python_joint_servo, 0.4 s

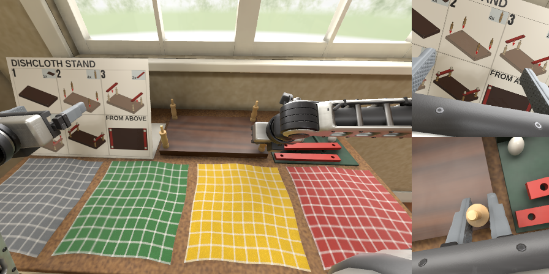R joints 91 75 -104 134 45 -76 88, 416 -313 55, 54 -20 -82, -35 -94 0, 20. L joints 19 9 0 136 15 -76 2, 507 202 217, 96 -17 -21, -18 -98 0, 110. Torso joints 307. Base. Head -18 42. Camera 119 -26 407, 71 -23 -67, -31 -95 0
right.servo_j([1.582, 1.317, -1.819, 2.342, 0.780, -1.329, 1.531])
right.gripper.move(0.020)
left.servo_j([0.338, 0.166, -0.007, 2.367, 0.261, -1.322, 0.043])
left.gripper.move(0.110)
torso.move(0.307)
base.move(0.000, 0.000, 0.000)
head.move(-0.315, 0.734)

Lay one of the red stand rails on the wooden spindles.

right.servo_j([1.582, 1.316, -1.818, 2.339, 0.790, -1.329, 1.527])
right.gripper.move(0.040)
left.servo_j([0.339, 0.166, -0.007, 2.367, 0.261, -1.323, 0.044])
